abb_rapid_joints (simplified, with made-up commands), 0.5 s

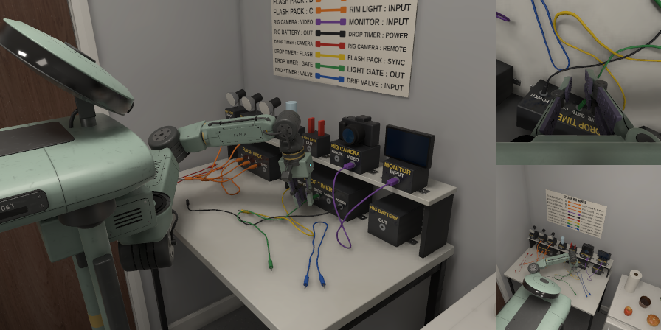R joints -62 108 74 108 -104 -89 -78, 719 18 79, 22 -4 -98, -44 89 -13, 22. Torso joints 574. Base. Camera 4 -787 630, 50 78 -37, 83 -56 -6
MoveAbsJ [-61.6,108.1,74.5,108.4,-103.9,-88.6,-77.5], v10, fine, tool0;
g_MoveTo 22.5;
Set_torso [574.5];
Set_base [0.0,0.0,0.0];

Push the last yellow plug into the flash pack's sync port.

MoveAbsJ [-74.0,110.3,73.5,111.3,-106.4,-96.5,-120.8], v300, fine, tool0;
Set_torso [573.6];
Set_base [0.3,0.0,0.0];
